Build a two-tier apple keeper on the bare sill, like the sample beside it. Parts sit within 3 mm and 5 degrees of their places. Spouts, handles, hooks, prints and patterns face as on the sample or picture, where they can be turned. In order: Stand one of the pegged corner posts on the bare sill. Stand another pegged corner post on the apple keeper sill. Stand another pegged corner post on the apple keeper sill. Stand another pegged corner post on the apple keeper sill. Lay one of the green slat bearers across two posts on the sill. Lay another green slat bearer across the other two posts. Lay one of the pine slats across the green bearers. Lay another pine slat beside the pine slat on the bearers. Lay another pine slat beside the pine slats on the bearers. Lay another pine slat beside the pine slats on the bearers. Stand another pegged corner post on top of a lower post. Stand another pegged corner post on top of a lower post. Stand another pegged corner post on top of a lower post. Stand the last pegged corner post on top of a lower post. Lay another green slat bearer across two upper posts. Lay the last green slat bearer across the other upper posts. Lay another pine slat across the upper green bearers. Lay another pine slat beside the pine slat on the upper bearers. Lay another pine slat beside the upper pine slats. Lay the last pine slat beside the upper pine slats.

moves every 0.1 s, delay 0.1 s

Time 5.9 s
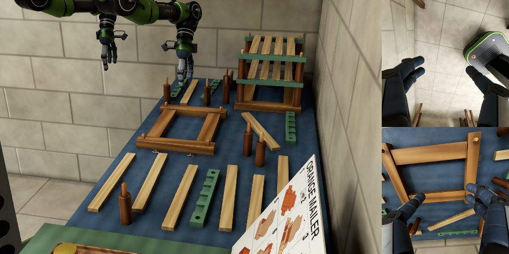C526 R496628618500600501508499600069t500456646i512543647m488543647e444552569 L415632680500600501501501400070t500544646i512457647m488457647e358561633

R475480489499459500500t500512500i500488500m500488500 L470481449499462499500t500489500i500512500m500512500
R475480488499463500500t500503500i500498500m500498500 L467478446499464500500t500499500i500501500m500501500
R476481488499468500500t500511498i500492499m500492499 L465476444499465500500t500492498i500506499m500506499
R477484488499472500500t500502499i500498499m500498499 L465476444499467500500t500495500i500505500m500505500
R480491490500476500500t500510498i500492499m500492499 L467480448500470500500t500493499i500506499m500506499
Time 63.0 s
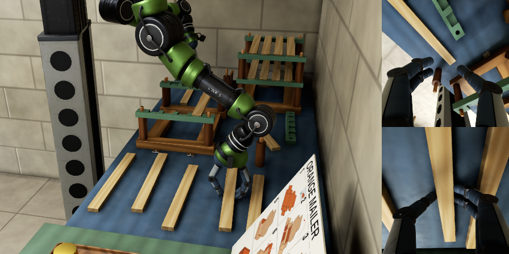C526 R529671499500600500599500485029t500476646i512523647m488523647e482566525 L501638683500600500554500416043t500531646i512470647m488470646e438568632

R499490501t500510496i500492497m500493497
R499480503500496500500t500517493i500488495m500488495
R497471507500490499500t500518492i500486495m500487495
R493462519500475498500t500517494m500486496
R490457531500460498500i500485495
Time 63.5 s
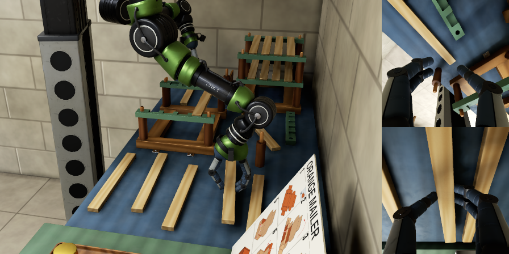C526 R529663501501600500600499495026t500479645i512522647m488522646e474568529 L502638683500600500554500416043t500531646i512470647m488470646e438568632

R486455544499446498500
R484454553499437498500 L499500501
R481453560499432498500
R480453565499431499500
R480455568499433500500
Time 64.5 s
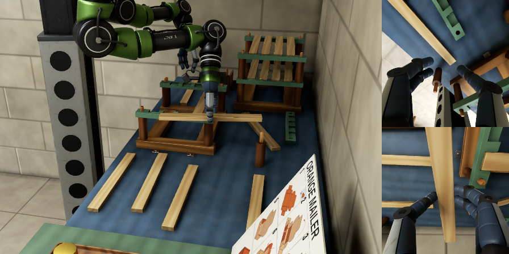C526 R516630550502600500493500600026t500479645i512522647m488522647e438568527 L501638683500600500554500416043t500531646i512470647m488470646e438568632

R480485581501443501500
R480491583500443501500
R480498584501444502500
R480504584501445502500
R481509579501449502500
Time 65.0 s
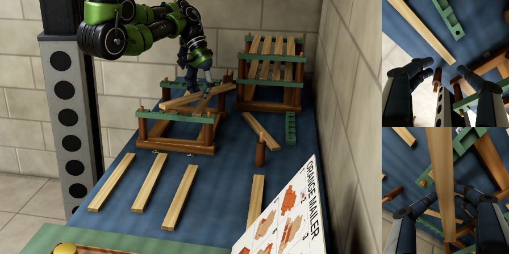C526 R509626580500600500430500572026t500479645i512522647m488522647e445569523 L501638683500600500554500416043t500531646i512470647m488470646e438568632

R482514571501455502500
R486519555501465501500
R490522540502475501500
R494519524502485501500
R496514512501492501500
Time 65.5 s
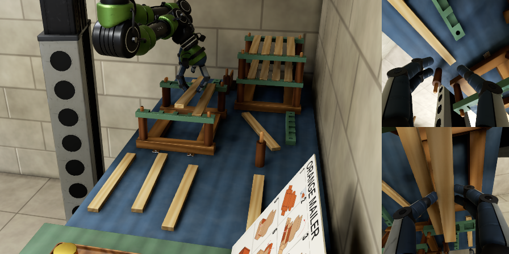C526 R504633604498600500404498526026t500479645i512522647m488522647e453570530 L501638684500600500554500416043t500531646i512470647m488470646e438568632

R498508505
hold
hold
R499500499501500500500
hold
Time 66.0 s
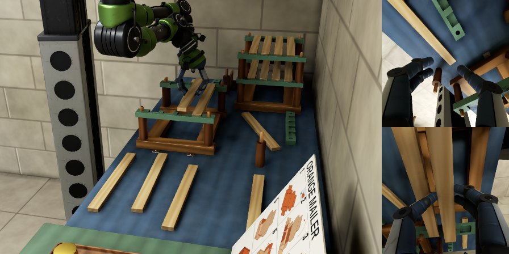C526 R504636606497600500402497522026t500479645i512522647m488522647e454570531 L501638684500600500554500416043t500531646i512470647m488470646e438568632

hold
hold
R500502499
R500504499
R499506499
R499507500500499499500
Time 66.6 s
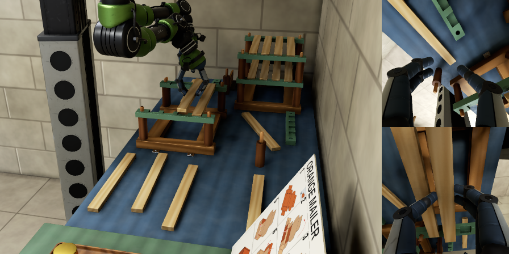C526 R504637606497600501402497522026t500479645i512522647m488522647e453570531 L501638684500600500554500416043t500531646i512470647m488470646e438568632

R499507500500499498500
R499507500500500496500
R498506500499500495500
R498504500499500495500
R498502500
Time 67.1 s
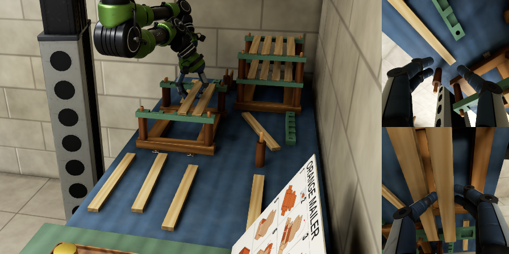C526 R504639606500600500402500521026t500479645i512522647m488522647e453570531 L501638684500600500554500416043t500531646i512470647m488470646e438568632

R499501499
hold
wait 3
Rt500508498i500492498m500492498 L501496500
Rt500501500i500499500m500499500 L504491500
R499499500t500499500i500502500m500502500 L508484500
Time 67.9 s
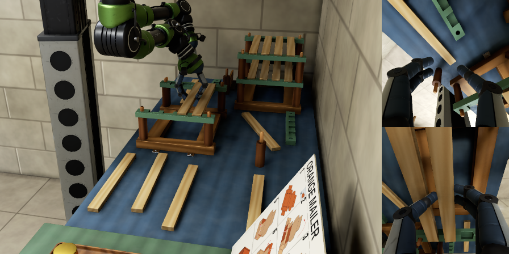C526 R503640606503600500402503521027t500478645i512522647m488522647e454570530 L502637684500600500554500416043t500531646i512470647m488470646e438568632

R499498500t500498500i500503500m500503500 L513477500
R499494500 L518468500500499500500
R499487499m500502500 L523460501
R500475497500501500500t500499500i500501500m500501500 L526454501
R502463493500502500500 L529452501
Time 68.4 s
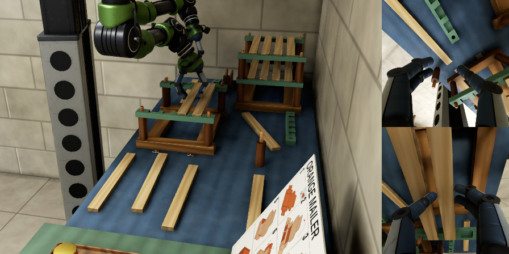C526 R503638606503600500402503521032t500475645i512525647m488525647e453570530 L508626684500600500554500416043t500531646i512470647m488470646e440569636

R508454483500506500500t500498500 L529454501
R515449471500510501500 L527458500
R521447459500514501500 L523466500
R526447450501517502500 L519473500
R529449444500519501500 L516485500
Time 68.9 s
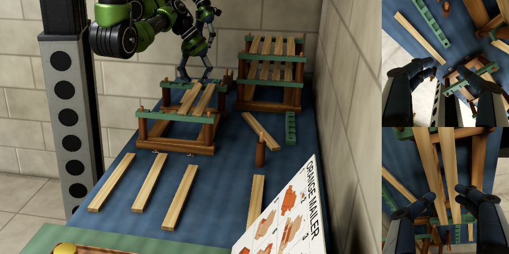C526 R507621598502600500405502530034t500474645i512525647m488525647e451570526 L519610684500600500554500416043t500531646i512470647m488470646e446570643

R530451441500521501500 L512495500500501500500
R530453440499523500500 L508504500
R530454441499524500500 L504509500
R529457443499525500500 L501509500
R528462447499526500500 L500507500
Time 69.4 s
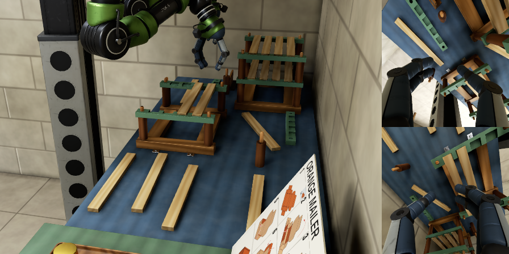C526 R521599573500600501420500559035t500473645i512525647m488525647e446569528 L524609684500600500554500416043t500531646i512470647m488470646e449570646

R524470454499525500500
R520479462499523500500
R514493472499518500500
R509504481499513500500
R505509489
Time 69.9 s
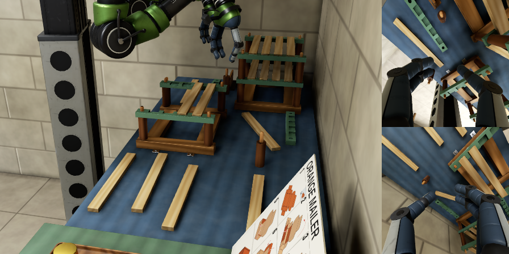C526 R529590557500600501440500580035t500473645i512525647m488525647e450570533 L524610685500600500554500416043t500531646i512470647m488470646e449570646

R502509495
hold
hold
hold
hold
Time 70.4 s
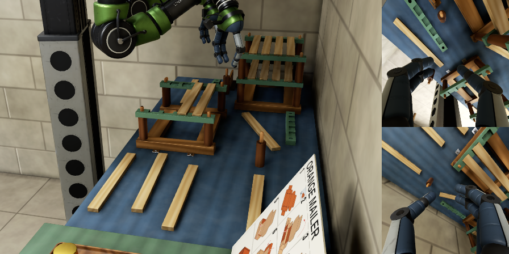C526 R530593555500600500445500584035t500473645i512525647m488525647e450570533 L524610685500600500554500416043t500531646i512470647m488470646e449570646

L499500499
R499504499e499503500 L499504499e499503499
R499511499e499511500 L499511499e499511499
R498521499500501500500e499519500 L499520499e499519500
R499529500e498525499 L499528500e499525499
R499532500e498527499 L499532500e499527499
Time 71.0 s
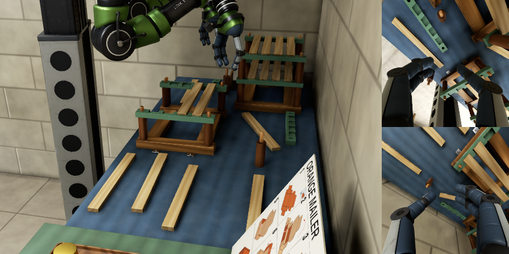C526 R530597555500600500446500584035t500473645i512525647m488525647e449575533 L524614684500600500554500416043t500531646i512470647m488470646e449575646

R499530500e498527499 L499530500e499527499
R499528499e499527499 L499528500e499527499
R498526499e499527500 L499526499e500527500
R499526499e500527500 L499526499e500527500
R499525500e500527500 L499525499e500527500
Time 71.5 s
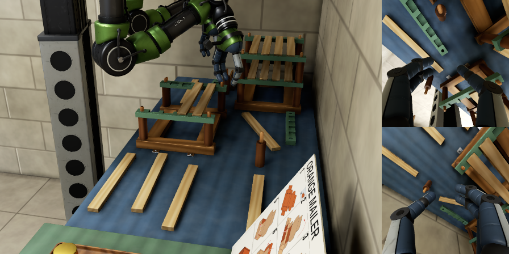C526 R530608555500600500446500584035t500473645i512525647m488525647e449583533 L524626685500600500554500416043t500531646i512470647m488470646e449584646

R499521500e502527501 L499521500e501527500
R499513500e502521501 L499513500e501521501
hold
hold
hold
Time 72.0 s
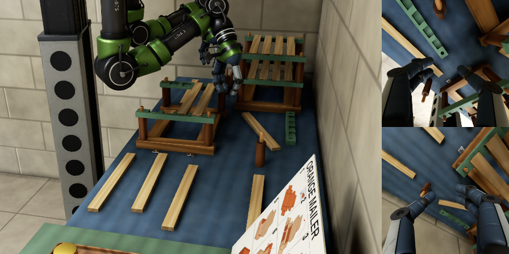C526 R530616555500600500446500584035t500473645i512525647m488525647e450593533 L524633684500600500554500416043t500531646i512470647m488470646e449593646

hold
L498502497501504498500t500498500i500501500
L498505495502509495500t500495499i500504499m500503500
L496510490504519491500t500498500i500501500m500501500
L495515485507529488500t500501500
L494520479511542485500
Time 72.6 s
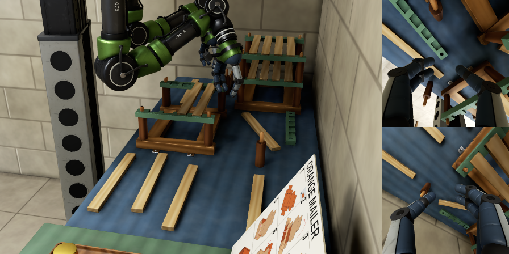C526 R530616555500600500446500584035t500473645i512525647m488525647e450593533 L524635683506600502543500410039t500528645i512472646m488472646e446593643

L494523473515552483500
L496523470519560483500
L499521468522565486500
L503516468524567489500
L507512468526567493500
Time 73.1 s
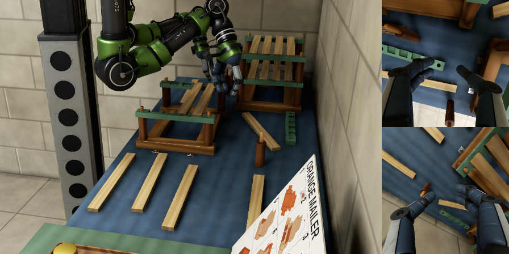C526 R530616555500600500446500584035t500473645i512525647m488525647e450593534 L523644672533594511470521407041t500530645i512472647m488471646e435592638

L512508467527566497500
L517506467528565499500
L522503466528564502500
L527502465528563504500
L534500463528563506500
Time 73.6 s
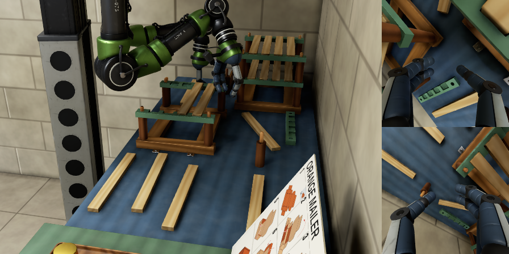C526 R530616555500600500446500584035t500473645i512525647m488525647e450593534 L529647659546588508414547479041t500530645i512472647m488471646e435592645

L539499461528563508500
L544499459527564510500
L546499458526564512500
L545500457524565514500
L543500456523566515500
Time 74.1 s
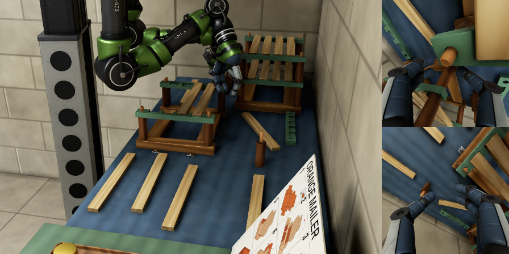C526 R531616555500600500446500584035t500473645i512525647m488525647e450593534 L546648643540592503433527569041t500530645i512472647m488471646e453593646

L538501456521567515500
L533503456518568515500
L527505457516568515500
L522507457514569514500
L517508458511569513500
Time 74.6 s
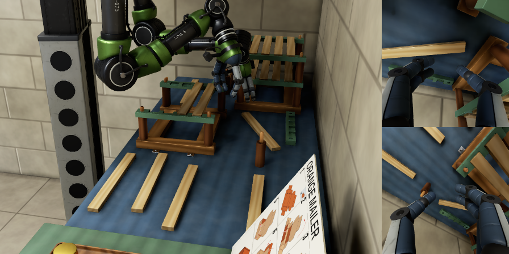C526 R530616555500600500446500584035t500473645i512525647m488525647e450593533 L560649626523597500508498600041t500530645i512472647m488471646e465592641

L514510458509569512500
L511513461506565511500
L509516464504559509500
L506519471502548507500
L504521479500536505500
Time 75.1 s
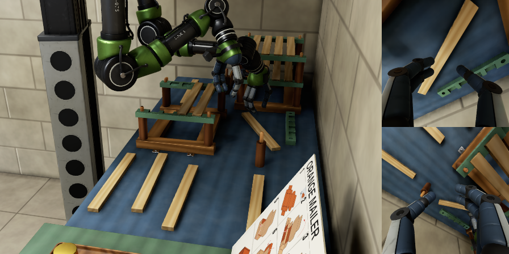C526 R530616555500600500446500584035t500473645i512525647m488525647e450593533 L565654608503600501589497546041t500530645i512472647m488471646e471590637

L502518487499522503500
L500514494
L499508498499504500500
hold
hold
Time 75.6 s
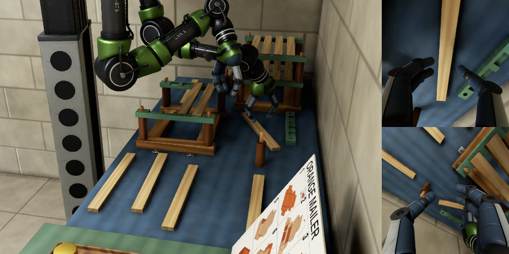C526 R530616555500600500446500584035t500473645i512525647m488525647e450593533 L566661604500600501598500521041t500530645i512472647m488471646e472590636

hold
R499500500
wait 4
L498499501
hold
hold
hold
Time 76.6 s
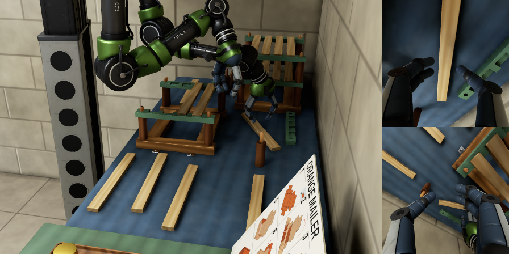C526 R530616555500600500446500584035t500473645i512525647m488525647e450593533 L566661604500600500598500521041t500530645i512472647m488471646e472590637

L500505500
L500511500
L500520500
L500525500
L499523500
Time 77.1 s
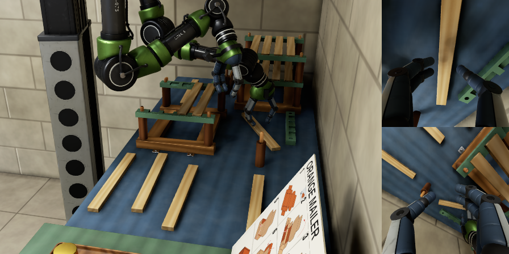C526 R530616555500600500446500584035t500473645i512525647m488525647e450593533 L566666604500600500598500521041t500530645i512472647m488471646e473590636

L500518500
L499510500
hold
hold
hold
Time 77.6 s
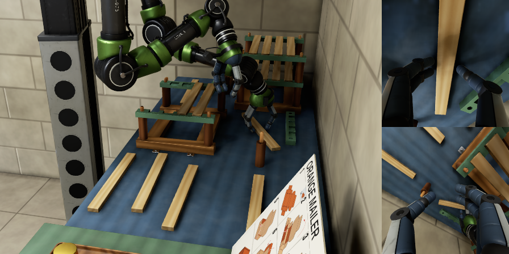C526 R530616555500600500446500584035t500473645i512525647m488525647e450593533 L566671604500600500598500521041t500530645i512472647m488471646e475589635

hold
R500505497500504499500t500497500i500503500m500503500 L500500500t500496500i500504500m500504500
R501512494500510497500 L500501500t500495500i500505500
R502525486500520495500 Li500505500m500504500
R503537480501531492500 Lt500495500i500505500m500504500
R504551471502544490500 Lt500495500i500505500m500504500
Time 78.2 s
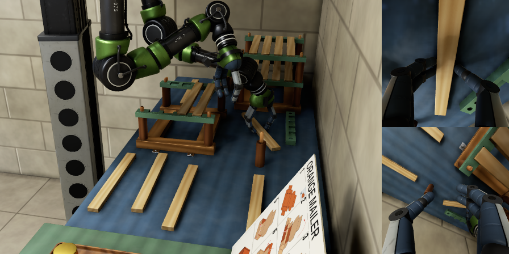C526 R531623551504600500462502593040t500471645i512528647m488528647e448593533 L566671604500600500598500521031t500524645i512477647m488476646e475589635

R506560465504555487500 L499499501t500498500i500502500m500504500
R507564461506562486500 L499496501i500501500m500499500
R507563459508567486500 L499491501t500493498i500506498m500504499
R507557459511569486500 L499483500t500486495i500511496m500509497
R506550460513569487500 L497476500500501500500t500482493i500514495m500513496
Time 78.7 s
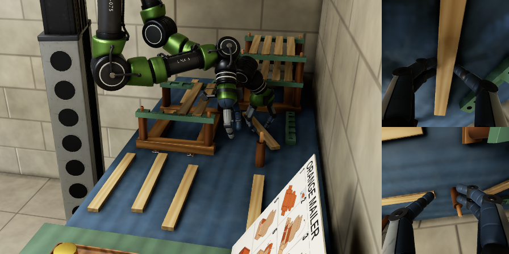C526 R535648536522598498544492589040t500470645i512528647m488528647e446593534 L566669604500600500598500521028t500522645i512478647m488477646e474590636

R506541463515569489500 L492468500500504500500m500513496
R505533465517569491500 L486461501500508500500i500514495
R505525466519569493500 L477456502500512500500
R505518467520568495500 L470453503501516500500
R505512469520568496500 L463453503501519500500
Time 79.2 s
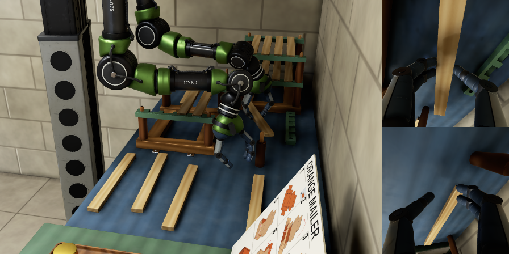C526 R538662522531595495595470511040t500470645i512528647m488528647e452593537 L560654604500600501599500510026t500521645i512478646m488477646e465592640

R505507470521568498500 L459453503501520500500
R504503471521568499500 L456455503501520500500
R505500472521568500500 L453458503501519501500
R505497473520568502500 L450462503501518501500
R505495474520568503500 L447466503501516501500
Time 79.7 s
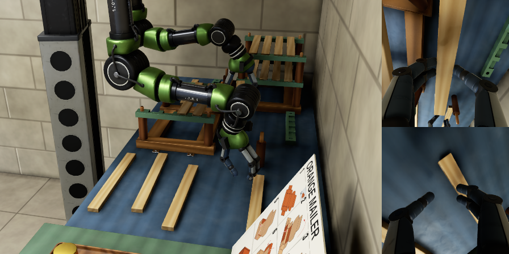C526 R540664511528596494566476429040t500470645i512528647m488528647e457593536 L545638605501600502599499485026t500521645i512478646m488477646e452593646

R505492474519569504500 L444471503501512501500
R504491475517569504500 L442476503500509501500
R504490475516570505500 L439483503
R504490476514570506500 L438489504499502501500
R505489476513570506500 L438496504499499502500
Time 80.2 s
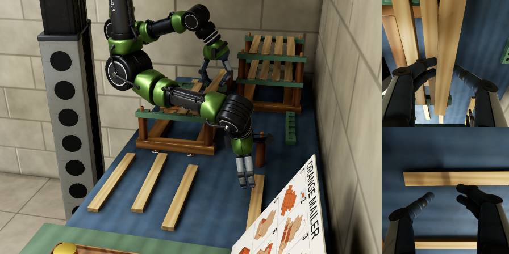C526 R542661500518598496477500403040t500470645i512528647m488528647e459593535 L522628607501600503596500471026t500521645i512478646m488477646e437592656

R505489477511570506500 L440500503499497502500
R506490477509570506500 L444505503499495502500
R505491477507569506500 L449509502499495502500
R505495479505564505500 L458514502499495501500
R505498482504557504500 L467516502499496501500
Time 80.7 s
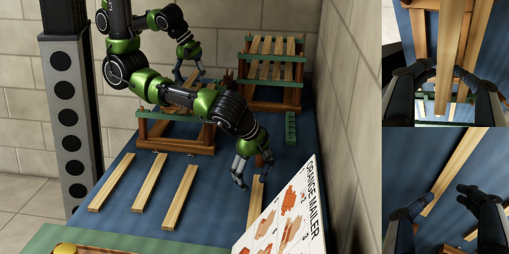C526 R544657489504600499404504474040t500470645i512528647m488528647e456593536 L497629608498600501597502476026t500521645i512478646m488477646e425585676

R505504486502545503500 L478517501
R504508489501534502500 L486516501
R502510493500521501500 L493512500500499501500
R501509497500511501500 L496508500t500485495m500514496
L498504500
